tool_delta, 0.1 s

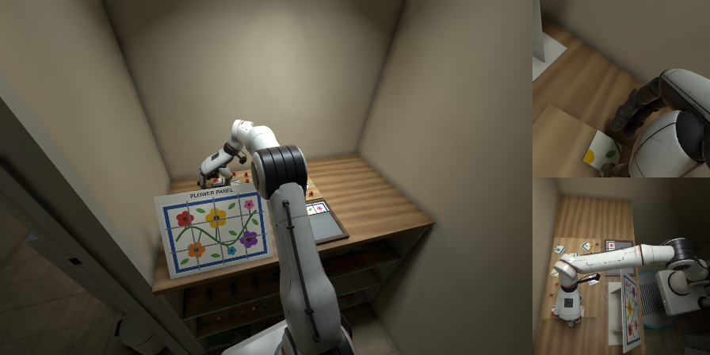R -216 598 669, 0 100 0, -98 0 -18, 46, tips 21 33 176, 33 100 178, 9 101 178, -14 57 94, -31 56 84. Base. Camera 1517, 0 62 78, 100 0 0

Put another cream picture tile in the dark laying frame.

R500502508500500500499t500500500m500500500r500500499l501500500
